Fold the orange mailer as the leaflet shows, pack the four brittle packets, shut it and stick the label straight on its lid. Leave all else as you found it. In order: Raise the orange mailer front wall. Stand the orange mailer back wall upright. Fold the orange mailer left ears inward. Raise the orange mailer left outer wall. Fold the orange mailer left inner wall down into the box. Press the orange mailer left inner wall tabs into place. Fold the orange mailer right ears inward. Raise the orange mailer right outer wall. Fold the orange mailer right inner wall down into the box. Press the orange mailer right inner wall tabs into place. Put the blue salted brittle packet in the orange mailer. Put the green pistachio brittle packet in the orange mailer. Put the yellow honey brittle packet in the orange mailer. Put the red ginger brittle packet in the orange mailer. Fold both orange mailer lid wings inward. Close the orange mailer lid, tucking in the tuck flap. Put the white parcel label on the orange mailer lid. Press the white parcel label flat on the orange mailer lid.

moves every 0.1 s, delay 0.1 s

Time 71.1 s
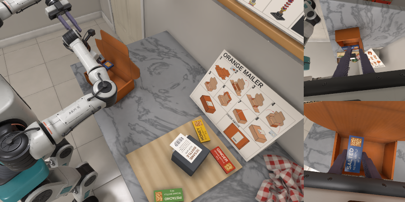C555 R439698441524593527574500433047e462646360 L403674484561558445567500574030e315638462

L499500500
hold
R501510500
R503529500
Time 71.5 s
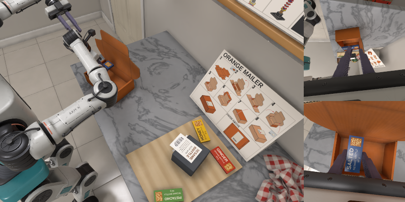C555 R439698441524593527574500433047e462646360 L403674484561558445567500574030e315638462

R504541500
R503542501
R501536501
R500527501
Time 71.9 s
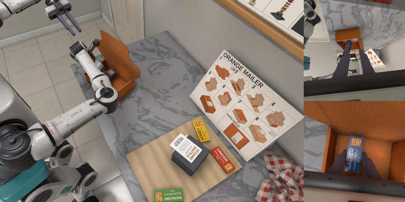C555 R440717441524593527574500433047e462656358 L403674484561558445567500574030e315638462

R500517500500500500500
hold
R500501500
hold
